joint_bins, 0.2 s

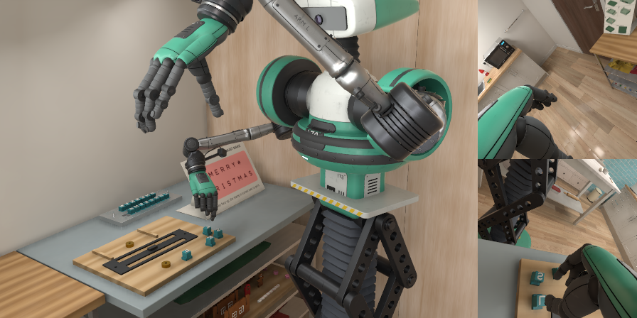R joints -51 39 41 112 92 -88 -98, 169 -415 89, 0 0 -100, 14 99 0, 14, tips 15 26 124, 15 68 125, 6 43 74, -9 40 65, -21 39 60. L joints 98 38 -50 75 62 -103 26, 562 248 575, 0 0 -100, -100 0 0, 96, tips 15 12 123, 21 -106 124, 4 -106 125, -13 -107 122, -28 -104 102. Torso joints 423. Base. Camera 875 902 728, -51 -81 -29, -84 54 -3

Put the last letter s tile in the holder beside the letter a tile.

127 134 115 133 123 124 107 38 128 128 128 128 128 128 128 128 128 128 128 128 128 128 128 128 128 128 128 128 128 128 255 128 128 128 128 128 128 128 128 128 128 128 128 128 128 128 128 128 128 128
